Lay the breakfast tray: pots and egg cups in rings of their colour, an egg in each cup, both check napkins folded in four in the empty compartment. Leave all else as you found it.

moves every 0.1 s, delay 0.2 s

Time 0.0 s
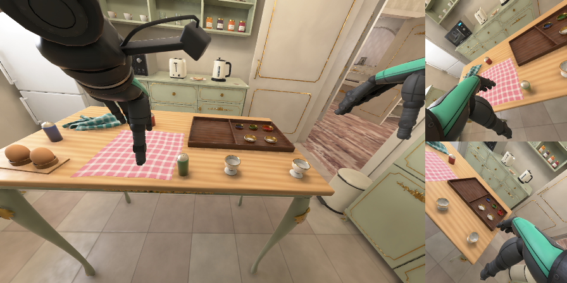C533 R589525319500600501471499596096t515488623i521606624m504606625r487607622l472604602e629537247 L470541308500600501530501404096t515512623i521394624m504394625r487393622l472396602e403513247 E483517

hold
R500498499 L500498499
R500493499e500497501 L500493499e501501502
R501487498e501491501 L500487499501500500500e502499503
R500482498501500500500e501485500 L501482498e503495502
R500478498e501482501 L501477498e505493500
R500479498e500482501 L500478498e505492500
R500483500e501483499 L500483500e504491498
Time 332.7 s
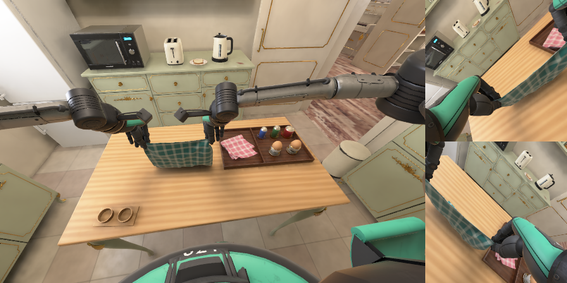C548 R501596332503599489473512596000t513543625i524548625m504550626r488547622l472549609e590528302 L444596325500599489499489401000t515455624i522447626m504451625r487453621l473451609e382523251 E492546

R503525474495500498500 L503525474496500500500
R503523475496500499500 L503524476496500500500
R503522477496500499500 L503523478496500500500e497514497
R503520481497500499500e499507501 L503519481496500500500e497515497
R502515486497500499500 L502515486
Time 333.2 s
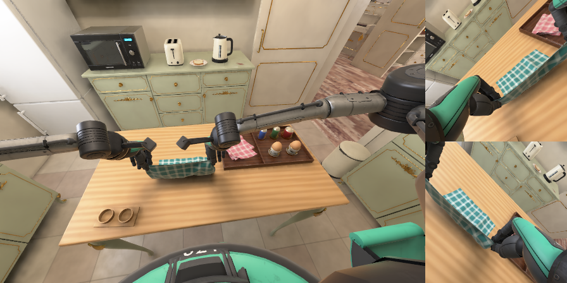C548 R503608321505598482474518595000t513543625i524548625m504550626r488547622l472549609e590533302 L445607314500598482499482402000t515455624i522447626m504451625r487453621l473451609e380527249 E492546

R500507492 L501507492
hold
hold
L500500500
hold
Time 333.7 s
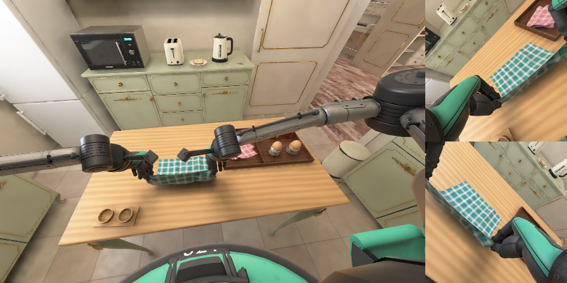C548 R503613315506598479474522594000t513543625i524548625m504550626r488547622l472549609e589535303 L446612308500598480499480402000t515455624i522447626m504451625r487453621l473451609e379531248 E492546

R500503501 L500503501
R500508501 L500509501
R500516503 L500516503
R500522507501500500500 L499522506
R499524512 L498523512
R498521519502500501500 L498521519502500500500
R497516520503500501500e494505503 L498516521503500500500
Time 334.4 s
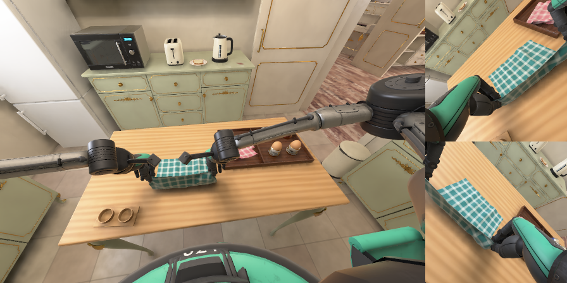C548 R503620318506598480474521594000t513543625i524548625m504550626r488547622l472549609e588539303 L445619310500598479499479402000t515455624i522447626m504451625r487453621l473451609e381533252 E492546

R498512517 L498511517e506501512
R499506511 L499506510502500500500
R500502505501501501500 L500501505
hold
hold
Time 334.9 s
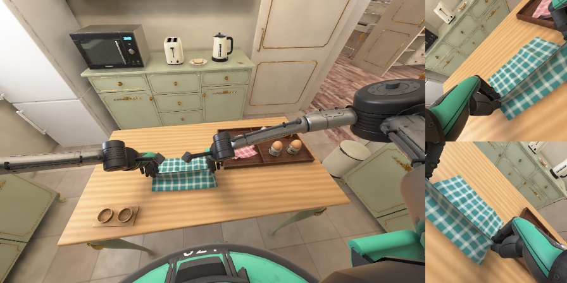C548 R503626325505598482474519595000t513543625i524548625m504550626r488547622l472549609e585540304 L445625318500598482499482402000t515455624i522447626m504451625r487453621l473451609e383534256 E492546

hold
hold
R498501507498500499500 L499501508498501500500
R497502516497501499500 L498503517496501500500
R496505527495501499500 L496505529494501500500
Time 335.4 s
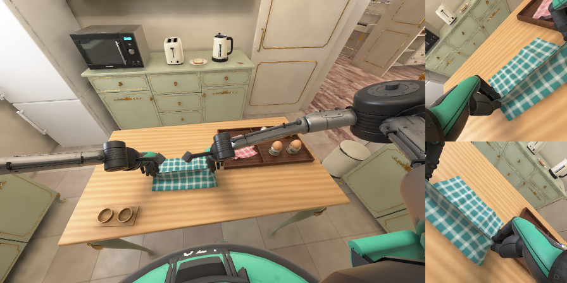C548 R502626326504598483474518595000t513543625i524548625m504550626r488547622l472549609e586541304 L445625318500599483499483401000t515455624i522447626m504451625r487453621l473451609e384534257 E492546

R496507534493501498500 L496507537492502500500
R495510536492502498500 L496510540492502500500
R495512535492502498500e477506506 L496513539493502500500
R496516531494502499500e477508505 L496515534495501500500
R497515527496501499500 L497515529496501500500
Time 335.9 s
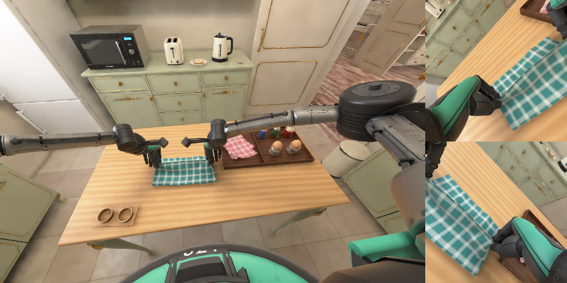C548 R500629338507596473476528593000t513543625i524548625m504550626r488547622l472549609e579542306 L443628332499596472497472404000t515455624i522447626m504451625r487453621l473451609e391534268 E492546

R498516521 L498515522
R498513515 L499513516
R499508508 L499508508
L499503503
hold
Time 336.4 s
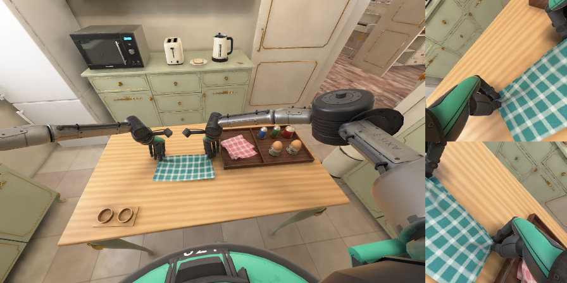C548 R499637351508594466478535591000t513543625i524548625m504550626r488547622l472549609e568548308 L441637346499594466495466406000t515455624i522447626m504451625r487453621l473451609e401541277 E492546

hold
hold
hold
hold
Rt504519492i496490496m500495497r500502500l500501500 Lt502483493i498514495m500503499r500498500l499498500
Rt503506497i497501500m500504499r500507500l499505500 Lt501497497i499502498m500495500r500492501l498492501
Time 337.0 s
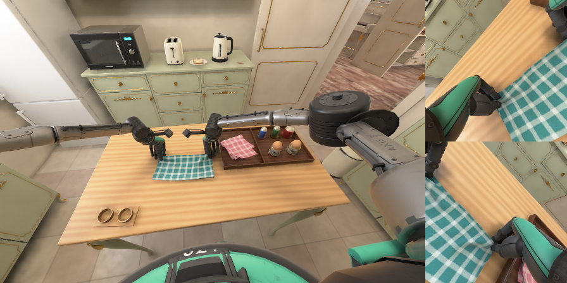C548 R499638352508594466478535591000t513543625i524548625m504550626r488547622l472549609e568548308 L441637347499594466495466406000t515455624i522447626m504451625r487453621l473451609e401541277 E492546

Rt502489500i497515501m500514501r499517501l498517501 Lt501513500i499489499m500486501r500482501l498484501
Rt502482500i499518501m500518501r500519500l499518500 Lt500520500i499483500m500481501r500480500l500480500
Rt503480500i499521499m500517500r500514500 Lt501522501i499484499m500484500r500485500l501485499
Rt501488500i499519499m500514500r501508499l501507499 Lt500512501i499491500m500492500
Rt500496500i499516499m500511500r500504500l501505500 Lt500504500r500498500
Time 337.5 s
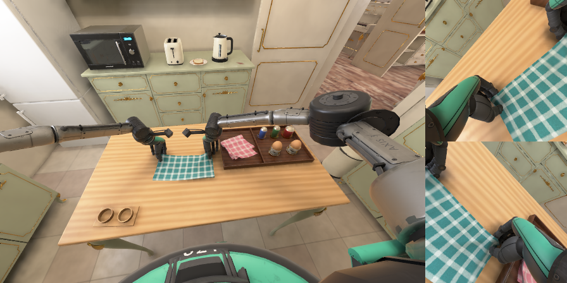C548 R499637352508594466478534591014t515531624i521558625m504562625r487564622l471565610e568548308 L441637347499594466495466406018t515469624i521436626m504435626r487435622l471433610e401541278 E492546

Rt500501500i499513500m500509501 Li500497500
R500501504i500511501l501502500 L498499503t500499500i500497500
R500496509t500501500i500509502m501506502 L495494507
R500486513m501504502 L493486510e501492502
R499474513i501503502m500500501 L493477510i500501500
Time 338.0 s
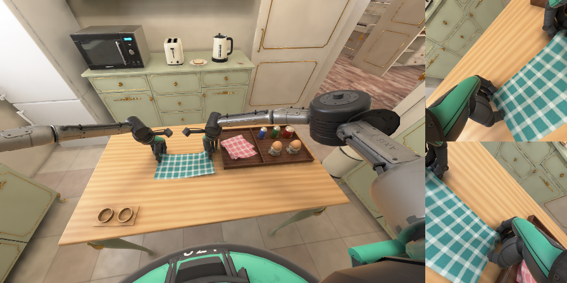C548 R498636353508594467478534591035t515524624i520575624m504574625r487570622l472572609e568547308 L440636348499594466495466406031t515476625i521429625m504430625r487431622l472428609e401541278 E492546

R499465509500498500500t500491500i501504501m500504500r500509500l500509500 L493468508
R500465503501495501500t500485500i501506500m499509500r500515500l500513500 L490460505
R501470499503490503500t500485500i500506500m500510500r500512500l500514500e515484499 L484455502
R500480497505486504500t500491500r500508500 L475456498
R501488497505483504500m500502500 L469462493501500500500
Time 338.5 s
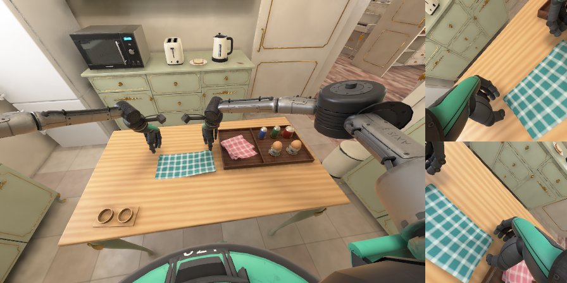C548 R498623357508594468474533591053t515514624i521583625m504581625r487581622l472582610e570542308 L436622351499594466495466406030t515476625i521430625m504430625r487431622l472428609e399535276 E492546

R500491497505482505500 L464470486504500500500e474486470
R500490497505481505500 L463479479508501500500e469490459
R501490495506481505500 L462486471513501500500e465498446
R502490495506482505500 L463492466516502499500e466506437
R502490495506482505500 L465495465516502498500e472509434
